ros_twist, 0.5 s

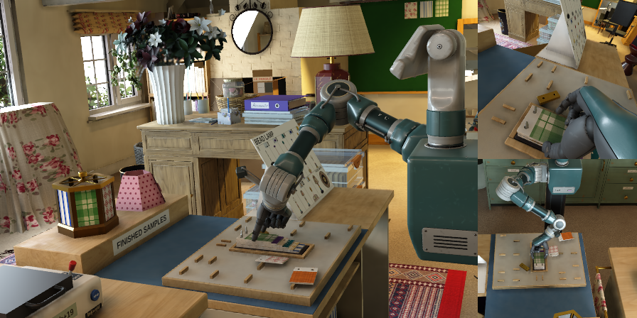R 534 -152 68, 43 -1 -90, 0 -100 1, 33, tips 15 14 124, 15 80 125, 6 44 74, -10 41 63, -21 39 59. Camera -43 1227 597, 40 -89 -21, -91 -40 -6

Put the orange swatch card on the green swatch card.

twist: {linear: {x: -0.001, y: 0.000, z: 0.005}, angular: {x: 0.00, y: 0.00, z: 0.00}}
gripper: {position: 0.033}
thumb: {thumb_x: 0.000, thumb_y: 0.000, thumb_z: 0.000}
index: {index_x: 0.000, index_y: 0.000, index_z: 0.000}
middle: {middle_x: 0.000, middle_y: 0.000, middle_z: 0.000}
ring: {ring_x: 0.000, ring_y: -0.002, ring_z: 0.005}
little: {little_x: 0.000, little_y: 0.000, little_z: 0.000}
